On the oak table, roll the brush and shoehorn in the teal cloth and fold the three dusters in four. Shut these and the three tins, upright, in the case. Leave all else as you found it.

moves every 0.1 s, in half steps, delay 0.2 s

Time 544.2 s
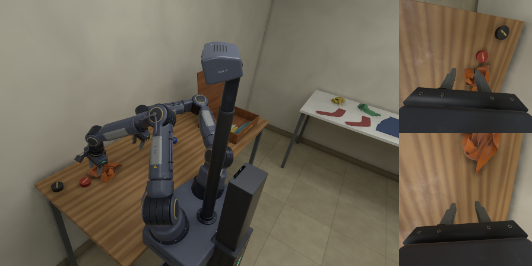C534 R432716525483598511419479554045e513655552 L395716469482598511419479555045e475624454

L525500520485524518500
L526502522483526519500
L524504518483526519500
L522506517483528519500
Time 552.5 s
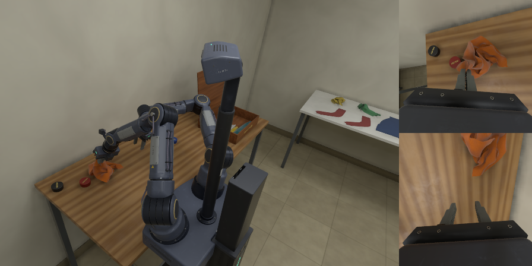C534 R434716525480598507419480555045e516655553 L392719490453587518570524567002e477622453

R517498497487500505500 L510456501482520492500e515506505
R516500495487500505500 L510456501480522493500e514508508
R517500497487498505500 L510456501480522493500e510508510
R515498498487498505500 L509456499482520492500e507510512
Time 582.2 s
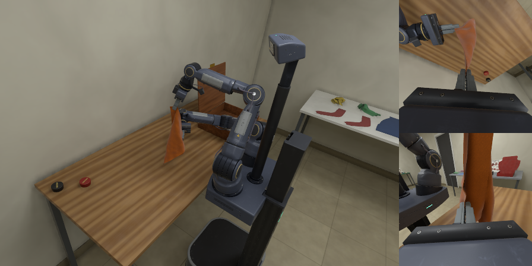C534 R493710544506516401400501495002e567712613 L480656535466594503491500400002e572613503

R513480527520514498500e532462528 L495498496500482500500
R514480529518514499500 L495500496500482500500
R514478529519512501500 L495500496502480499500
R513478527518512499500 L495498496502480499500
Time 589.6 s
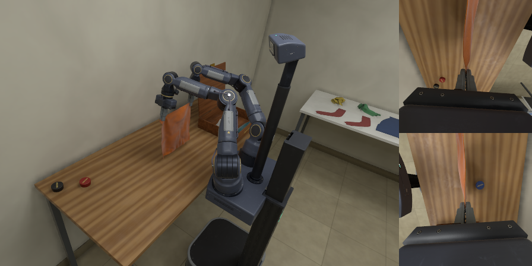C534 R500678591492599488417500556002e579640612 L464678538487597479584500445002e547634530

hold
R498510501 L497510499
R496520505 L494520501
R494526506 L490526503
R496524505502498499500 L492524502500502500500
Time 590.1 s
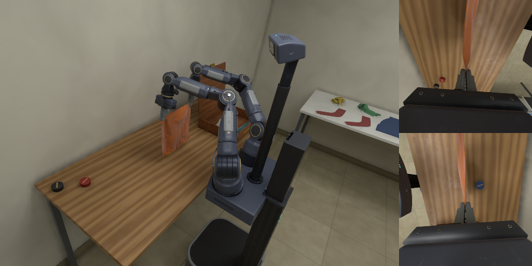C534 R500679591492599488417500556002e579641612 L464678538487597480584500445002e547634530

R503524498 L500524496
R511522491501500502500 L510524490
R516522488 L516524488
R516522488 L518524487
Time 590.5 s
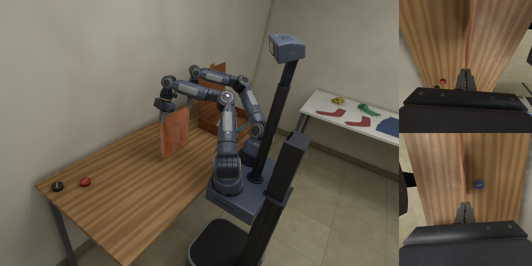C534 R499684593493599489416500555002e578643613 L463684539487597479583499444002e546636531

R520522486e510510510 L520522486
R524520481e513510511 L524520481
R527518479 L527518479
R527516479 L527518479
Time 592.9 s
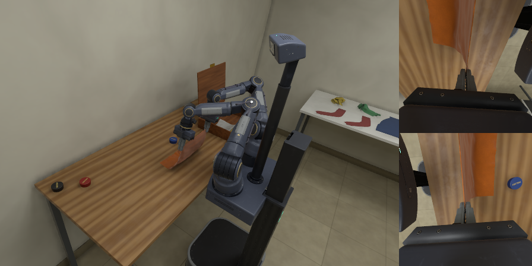C534 R530712572492599489417499555002e601644619 L494712518487597480583500444002e580642529

R525518483e506506503 L524518481
R524518481e505508504 L526518480
R526518480 L526518480
R526518480 L524518481
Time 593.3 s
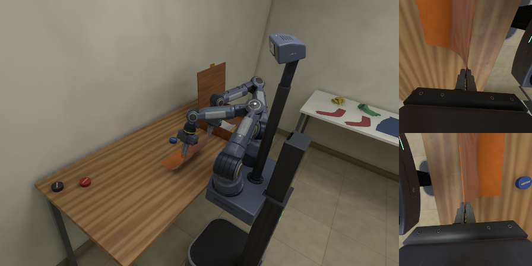C534 R535716569492599489416499555002e603644619 L499716515487597480583500444002e583643528

R527518482 L526518480
R523516484 L522516482
R515510489 L515510489
L506504494
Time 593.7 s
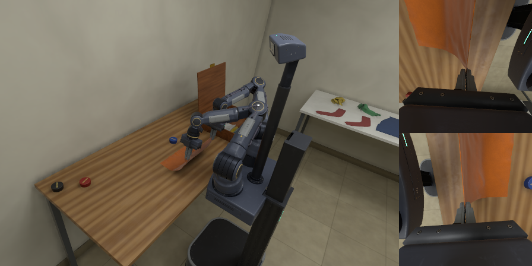C534 R540720565492599489416499555002e604644619 L504720511487597479583500444002e588644526

hold
R501498497
hold
hold
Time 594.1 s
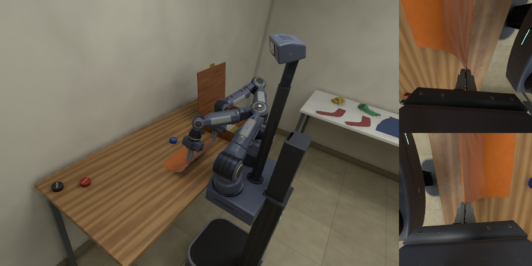C534 R542722564492599489417500555002e604644620 L506721510487597479583500444002e589644525

hold
R492502502498500497500 L492504502499498498500e488508511
R484508509496502493500 L484510509497498495500e474510522
R479510512496502493500 L481512511496500493500e467508524
R481510511496500493500 L481510511499500494500
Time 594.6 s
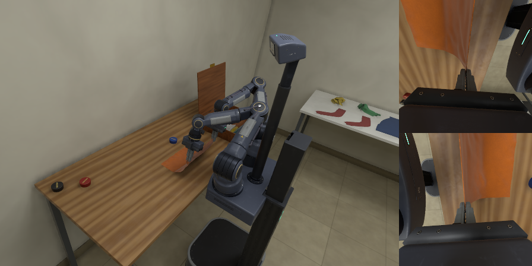C534 R542722565493599488416500555002e604645620 L505722510487597479583499444002e588644526

R482510508496500493500 L483510510499500494500
R481510511496500493500 L482510513496500493500
R479508512496500493500 L480510514496500493500
R477508516495502491500e476526507 L476510514495500491500
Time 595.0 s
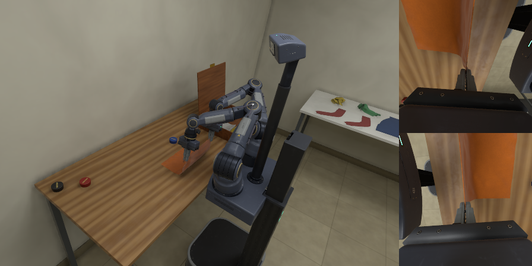C534 R537725568498599484417507555002e600649622 L501724513492597477583494445002e581646530

R476508514495500491500e476528507 L474508515495500491500
R477508516495500491500 L476508514495500491500
R477508516495500491500 L476508514495500491500
R474508515495500491500 L477508516494500490500
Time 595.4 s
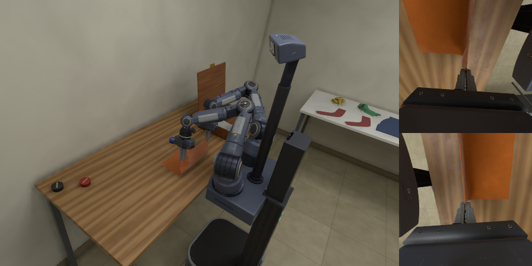C534 R532727571504598480418514555002e595654623 L496726517498596473582486445002e573647534

R476512514495500491500 L475512517495500491500
R477516516495500491500 L476516514495500491500e457524518
R477516516495500491500 L476518514495500491500
R475516517495500491500 L475518517495500491500
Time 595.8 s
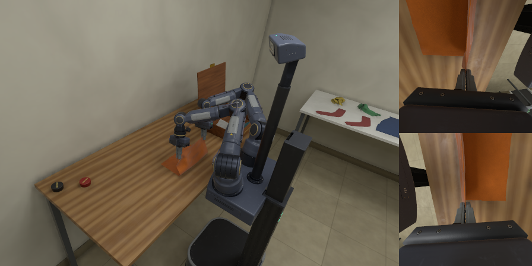C534 R526729576511596476419523554002e588659623 L490729522505595468581478446002e561651539

R475518517494500490500 L475518517495500491500
R474518515494500490500e468532497 L474518515494500490500
R478522513495500491500e471536498 L478522513495500491500
R479524512496500493500 L479524512495500491500
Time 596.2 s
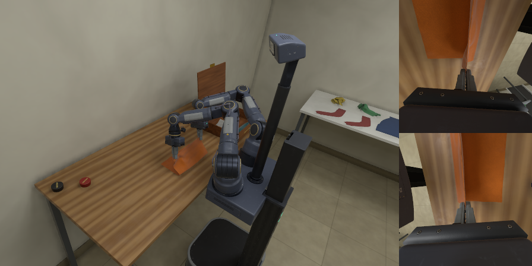C534 R521733580518594471421531552002e582665623 L485733526511593464579470447002e551655541

R482526513496502493500 L481526511496500493500
R479526512496500493500 L479528512496500493500
R479526512496500493500 L479526512496500493500
R479526512496500493500 L479526512495500491500
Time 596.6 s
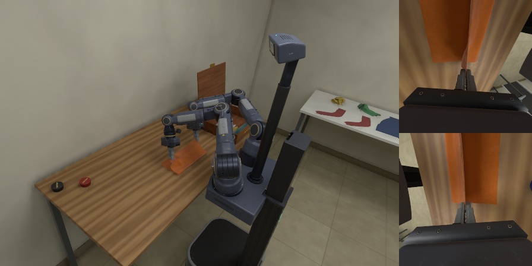C534 R517738583523592468423537552002e578670623 L481738528516590460578464448002e545659542

R484524509496500493500 L484524509496500493500
R490520506499500494500 L490522506497500495500
R491518505500500496500 L491518505498500497500
R490518503498500497500 L490518503498500497500
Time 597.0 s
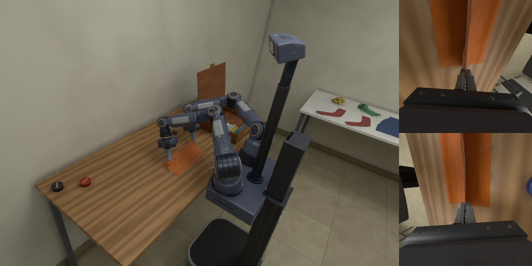C534 R513744586528589465425543550002e572675621 L476744532521588457575458450002e537665543

R490520503498500497500 L490520503498500497500
R491518505498500497500 L490520503498500497500
R493516504 L493516504
R496516500 L496514500
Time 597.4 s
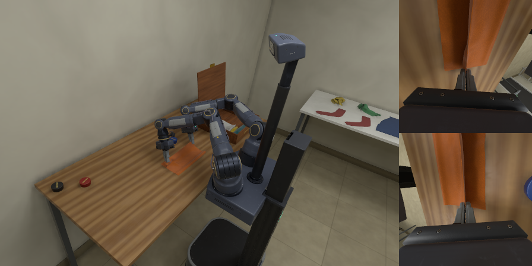C534 R511748587530588464426546549002e568678619 L474748533523586455574455451002e532669543

R497514499 L497514499
R498512501 L497514499
R498508501 L498510501
hold
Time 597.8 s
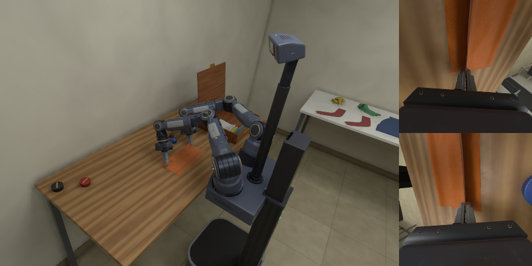C534 R509752588531588463427547549002e566681619 L473752534524586455574454451002e530671542

hold
R502498496
R501498497500500500510e500510500 L501498497500500500510
R501496497500500500508 L501496497500500500508
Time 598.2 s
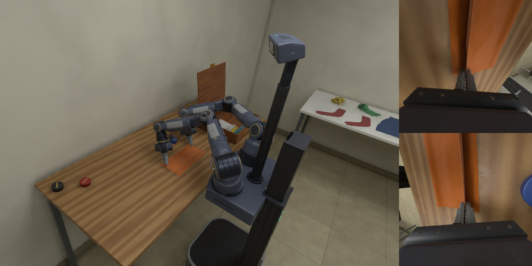C534 R509753588531588463427547549002e566681618 L473753534524586455574454451002e529672542

R501494497499500498515 L501494497500500500515
R499494498 L499494498
R499494498500500500522 L499494498500500500522
R499494498 L499494498
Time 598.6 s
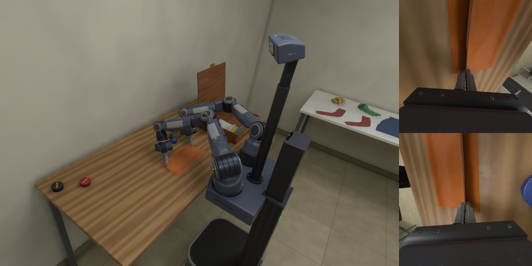C534 R509753588531587463427547549002e566682619 L473753534524586455574454451002e529672542

R499494498 L499494498500500500524
hold
R501496497 L501498497
hold
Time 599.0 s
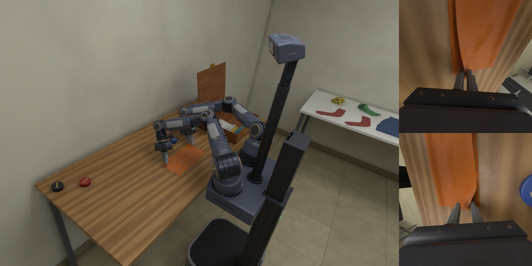C534 R508752588531587463427547549024e566682618 L472752534524586455574454451021e529672542

R502496499500500500505 L500496500500500500503
R498486504 L498484504
R492472509500500500508 L494472510502500499503
R490466510 L494468513
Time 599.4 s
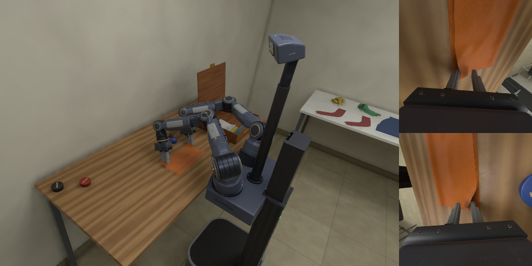C534 R509751589531587463427547549024e566681618 L472751535524586455574454451029e529671542

R490464510500500500510 L491466512500500500503e489496497
R490466510 L491466512e489496497
R491466508503502501504 L494468513500498500504e491496496
R503472498506512503500 L496474505501486506500e494492497
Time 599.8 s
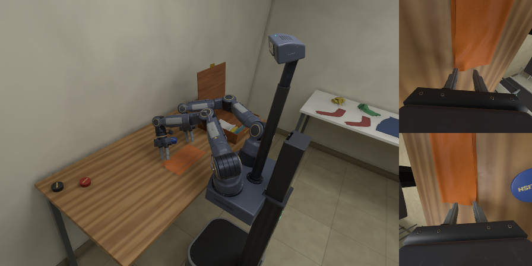C534 R507745591531587463427547549035e565678618 L471745537524586455574454451035e528669541

R516480488510522506504 L498484497504474511504
R525484483513528506500 L500486493506468515500
R524484481515528505504 L499486494505468516504
R522484482515528505500e543472514 L499486494504468514500
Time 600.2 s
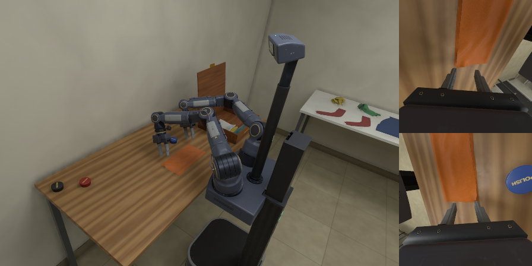C534 R507740591527589464430544557043e568674619 L469740539525587458580457458043e527667541

R522482482514528508504 L498486492505468513504
R523482484514528508500 L498486492506468515500
R525482483513528506504 L498486492505468516503
R525484483513528506500 L499486494505470516500
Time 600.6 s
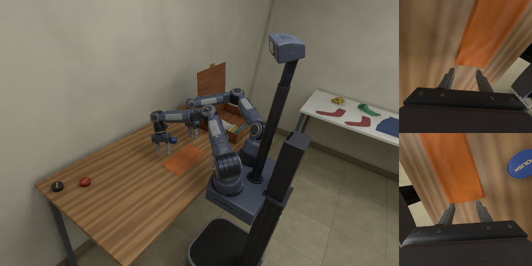C534 R512736587514595470444532576051e580664622 L469737538524592469593469480051e530662540

R523484484513528506504 L496486493504470514504
R522482482513528506500 L498486492504468514500
R523482484513526506503e525464492 L498486492506468515504e514496501
R523482484515526505500e525464492 L498486492506470515500
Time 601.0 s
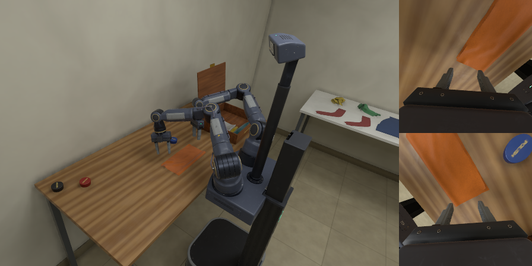C534 R517734585505597477458523588059e586657622 L468734537520595476598479498058e532660540

R523482484515528505504 L496486493505468516504
R523482484513528506500 L496486493504468514500
R525484483513528506504 L496486493504470514504
R526482485515528505500 L496486493505470516500
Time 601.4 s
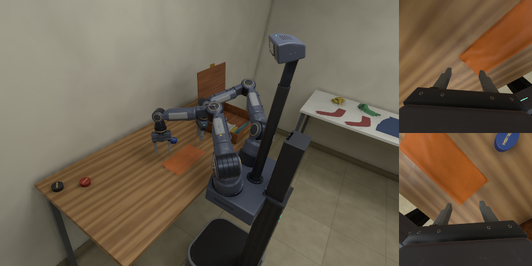C534 R521730582497599488476511596066e591648620 L468732536514598484597489521066e536658541

R524482486513526506500 L498486492505470513500
R513488490507514505500 L499490494504482507500
R504496495503504501500 L498496497
hold
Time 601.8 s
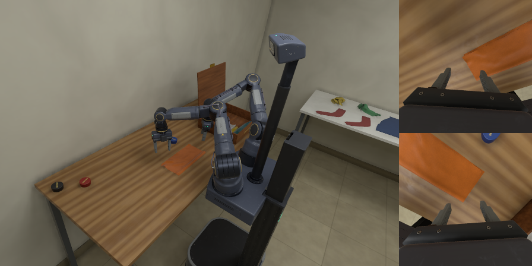C534 R526726579490600499496501600070e595638615 L467729535507599489590498543070e540656541

L501500497500500500500
hold
Le494474490
Le485442474
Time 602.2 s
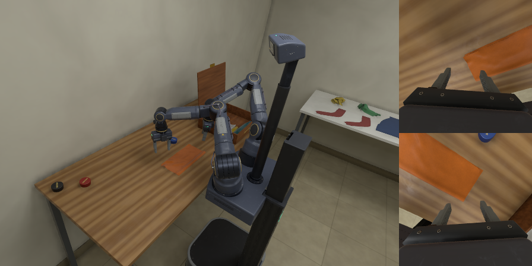C534 R527726579490600500498499600070e595637614 L466729535507599490589498545070e540656541

Le477428465
Le474430460
Le470436457
Le468442456
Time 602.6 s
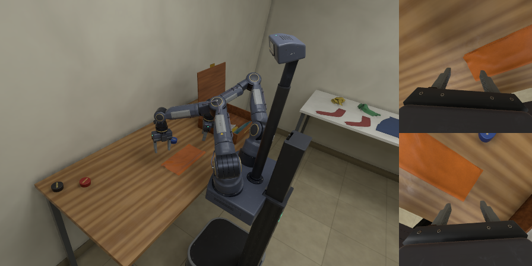C534 R527726579490600500498500600070e595637614 L466729535507599490589498545070e537646536

Le466448453
Le463454452
R501500495500504500500 L502500499501498502500e470466460
R495508484502514503500 L509504508501488502500
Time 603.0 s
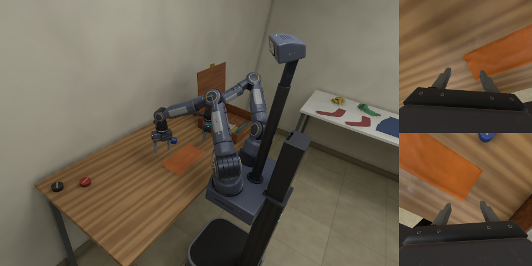C534 R527726579490600500498500600070e595637614 L466729535507599490589498545070e528631524

R492516475501524506500 L517512518502478503500
R490520471501528506500e466502494 L521516525502474503500
R491520468502530508500e462504494 L521516525502474503500
R491520468504530507500 L520516523505474504500
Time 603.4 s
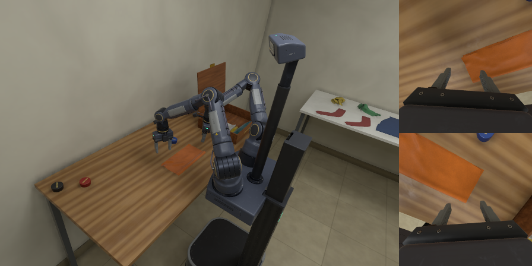C534 R525729575488599502510499599070e590636613 L469731538506600492584500554070e529630524

R491518468502530508500 L520516523505474504500
R492518470501530506500 L519516521504474502500
R490520471501530506500 L520516523502474503500
R489520469501530506500 L519516521502474503500
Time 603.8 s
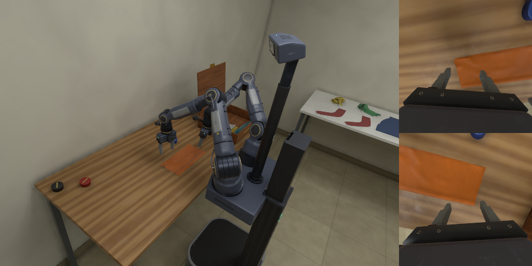C534 R524733570484598507529498596070e584636611 L472734542505600495574500568070e532632526

R489520469501528506500 L520516523505478504500
R486520469503518505500 L521516525504486502500
R484520468502508503500 L523520524501494502500
R482522469501504502500e455530489 L526522524
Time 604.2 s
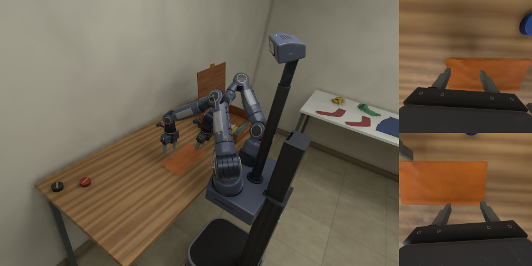C534 R521737564482598511549499587070e574638608 L476738548503600498560500580070e536634529

R480520470501504502500 L525522523501498502500
R479520468500502504500 L525520523
R479520468500502504500 L525520523501498502500
R479522468501504502500 L526522524
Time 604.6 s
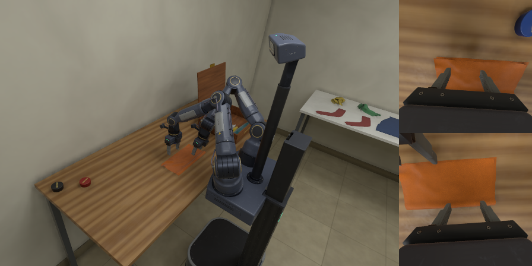C534 R517742558481597513554499584070e564643605 L481742553502600498557501582070e540638532

R480522470501504502500 L525522523500498500500
R487520478 L518520515
R492516486 L512518509
R494516490 L508518507
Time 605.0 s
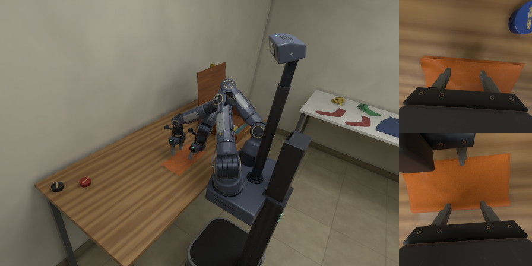C534 R512747551479597515556499583070e555647600 L487747558501600498556501583070e544641534

R492516491 L508518507
R492516491 L508518507
R495514491 L507516505
R496510493 L505508501
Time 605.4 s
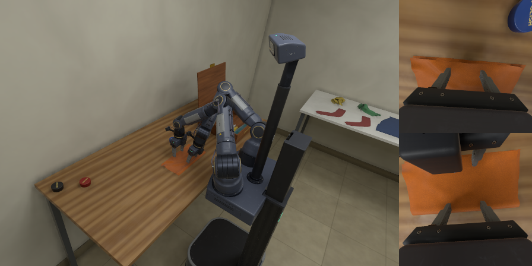C534 R510751549479597514556500583070e551650599 L489751560501600498556501583070e544644536

R498502497
hold
hold
L501500497
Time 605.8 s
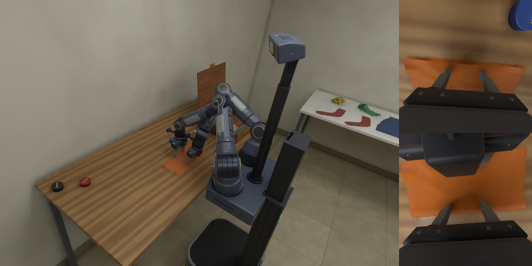C534 R509753548479597514556500583070e549652598 L490754561501600498556501583070e544645537

R500502500 L501502497
R500504500 L502504499
R500504500 L502506499
R499504498 L501506497
R501506497 L501506497
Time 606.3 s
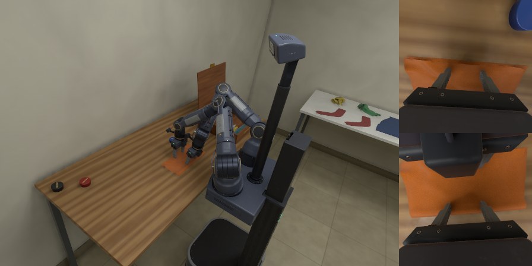C534 R509754548479597514556500583070e549652598 L490754561501600498556501583070e544646537

R501506497 L501506497
R500504500 L502506499
R500504500500500500490 L502506499501500502490
R500504500
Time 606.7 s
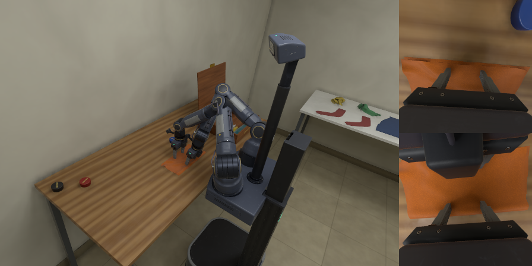C534 R509755548479597514556500583070e548653598 L490756561501600498556501583070e544646537

R498506501 L501506497500500500500
hold
R500504500
hold
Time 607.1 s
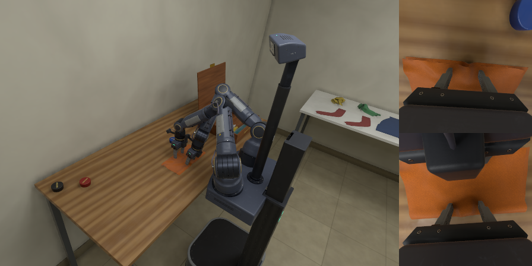C534 R509755549479597514555500583060e548654598 L490756562501600499556500583060e544646537

R500504500500500500490 L501506497500498500490
hold
R500504500 L500504496
hold
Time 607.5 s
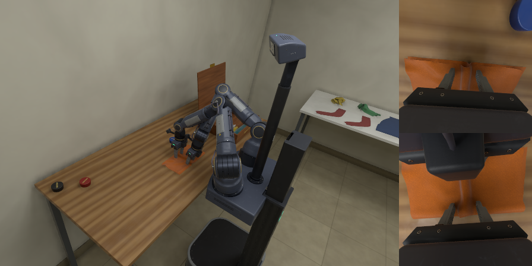C534 R509755549479597514555500583050e548654598 L490756562501600500555500583050e544646537

R500504500501500502490 L501504497497500499490
L501506497
R500502500500500500500
R500504500
L501504497500500500500
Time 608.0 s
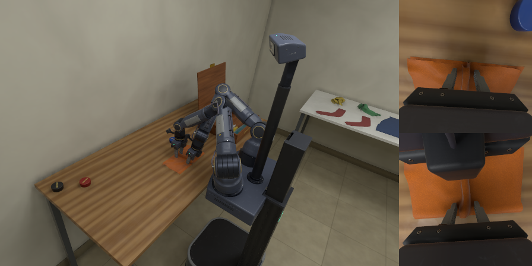C534 R508755549478597514555500583040e548653598 L490756562501600499555501583041e544647537

hold
hold
L501506497
hold
hold
hold
L501504497
hold
L501506497
hold
hold
hold
hold
R500506500 L501504497
hold
R500504500 L501506497
hold
hold
hold
hold
hold
hold
hold
hold
L501504497
hold
L501506497
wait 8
L501504497
hold
L501506497
hold
hold
hold
hold
hold
hold
hold
R500506500500500500490 L501504497500500500490
hold
R500504500 L499506498
hold
hold
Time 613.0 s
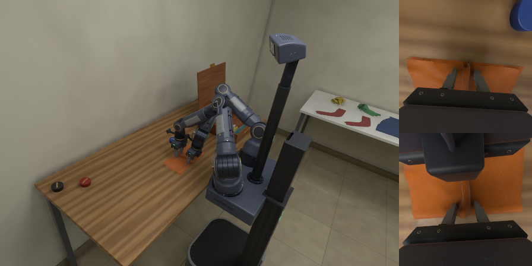C534 R508755549479597514555500583040e549653598 L490756562501600499555500583041e544646537

L500506496499500498497
R499504498500500500490 L500506496500500500490
hold
R500504500500500500497 L501506497498500501497
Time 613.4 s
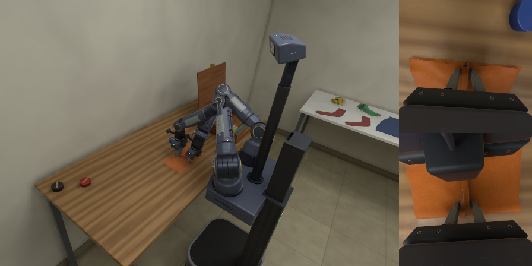C534 R508755549479597514555500583030e549653598 L489756562501600499555500583029e543647537

L501504497
R500504500500502500491 L501504497499500498490
L501506497
hold
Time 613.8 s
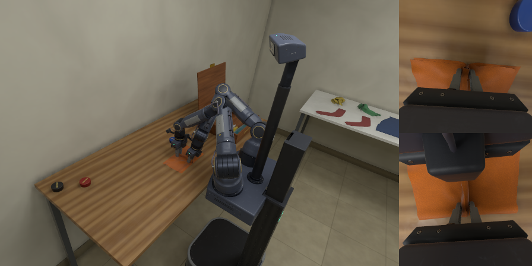C534 R508755549479597514555500583018e549653598 L489756562501600499555501583019e544647537

R500506500
R500504500500500500494 L501506497500500500494
hold
R500506500 L501504497500500500494
